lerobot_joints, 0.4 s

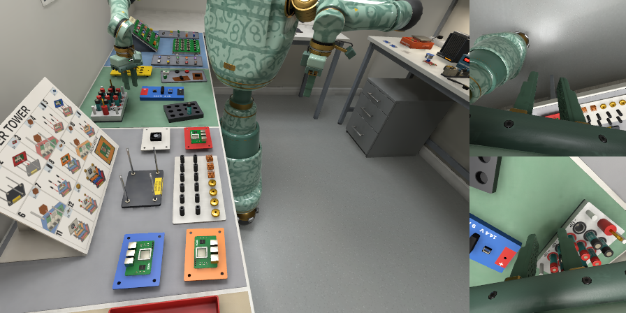R joints 79 48 -93 98 -129 93 -67, 464 -259 992, 1 0 -100, 100 0 1, 28. L joints 40 95 -36 133 127 -106 -6, 292 391 1124, 0 -1 -100, 98 19 0, 28. Torso joints 440. Base. Camera 1085 573 1488, -67 -35 -65, -53 84 9
{"right_j1.pos": 79.4, "right_j2.pos": 48.5, "right_j3.pos": -93.1, "right_j4.pos": 97.6, "right_j5.pos": -129.3, "right_j6.pos": 93.2, "right_j7.pos": -67.4, "right_grip.pos": 25, "left_j1.pos": 40.0, "left_j2.pos": 95.0, "left_j3.pos": -36.5, "left_j4.pos": 132.8, "left_j5.pos": 127.2, "left_j6.pos": -106.0, "left_j7.pos": -5.7, "left_grip.pos": 25, "t1.pos": 440.2, "forward.pos": 0.0, "left.pos": 0.0, "turn_left.pos": 0.0}

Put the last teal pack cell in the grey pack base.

{"right_j1.pos": 77.8, "right_j2.pos": 41.7, "right_j3.pos": -94.7, "right_j4.pos": 107.8, "right_j5.pos": -134.6, "right_j6.pos": 95.2, "right_j7.pos": -54.9, "right_grip.pos": 25, "left_j1.pos": 40.0, "left_j2.pos": 95.1, "left_j3.pos": -36.5, "left_j4.pos": 132.8, "left_j5.pos": 127.2, "left_j6.pos": -105.9, "left_j7.pos": -5.7, "left_grip.pos": 25, "t1.pos": 440.1, "forward.pos": 0.1, "left.pos": 0.0, "turn_left.pos": 0.0}
